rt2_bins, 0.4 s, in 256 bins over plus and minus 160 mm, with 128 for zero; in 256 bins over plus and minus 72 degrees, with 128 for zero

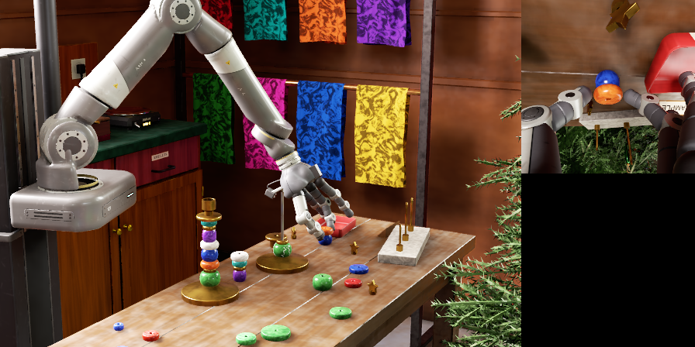R 604 290 45, 50 -7 -86, 25 96 7, 43, tips 0 -34 176, 30 99 175, 0 32 178, -30 96 175. Camera 934 -1740 669, -23 95 -23, 97 24 0

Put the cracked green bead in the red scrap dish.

0 127 125 153 128 128 126 167 128 125 128 128 141 119 128 132 128 128 143 118
